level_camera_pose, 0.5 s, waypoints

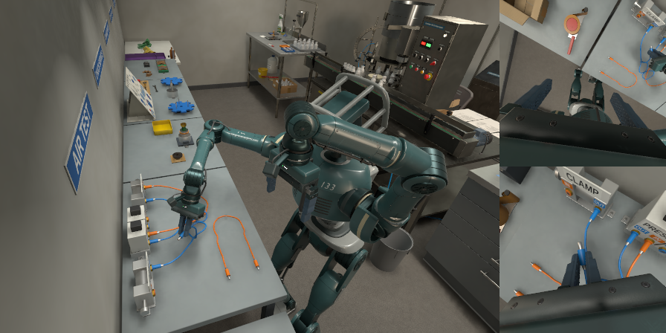R -204 810 714, -18 91 -38, -91 0 42, 12. L 110 451 503, 0 100 0, -59 0 81, 110. Base. Camera 952, 3 58 82, 100 -5 0
R449702429482591462409500542012 L527613376500600500441500581110 B500500500

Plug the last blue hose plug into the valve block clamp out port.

R428704455465591476443499582000
